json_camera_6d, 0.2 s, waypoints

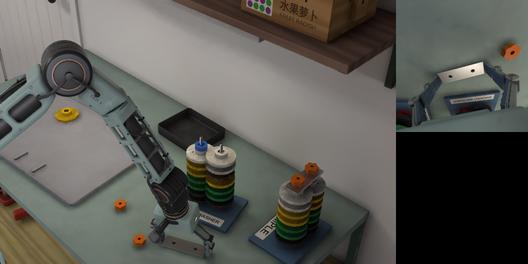R -35 293 1461, 10 63 77, -93 -21 30, 122. Base. Camera 1116, 0 -80 -59
{"arm": {"position": [-0.035, 0.293, 1.461], "rotation": [-0.351, 0.749, -0.563, -0.931, -0.214, 0.296], "gripper": 0.122}, "base": [0.000, 0.000, 0.000]}

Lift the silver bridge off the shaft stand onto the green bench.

{"arm": {"position": [-0.035, 0.293, 1.461], "rotation": [-0.350, 0.748, -0.564, -0.931, -0.210, 0.299], "gripper": 0.137}, "base": [0.000, 0.000, 0.000]}
